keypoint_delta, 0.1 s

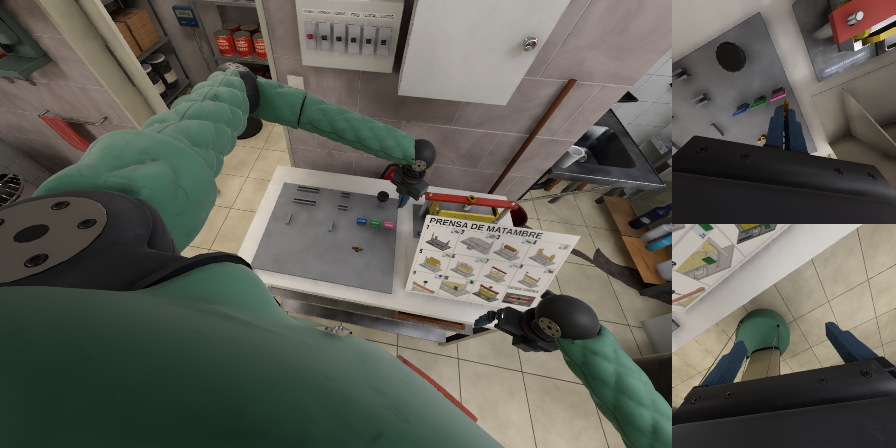R 433 693 93, 0 100 0, 88 0 -48, 110. L 231 676 520, 0 100 -1, 67 0 -74, 4. Base. Head 29 57. Camera 855, 0 84 53, 100 0 0

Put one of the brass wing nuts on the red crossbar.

R500500500500500500500500500 L540481515500500508501500497 B500500500
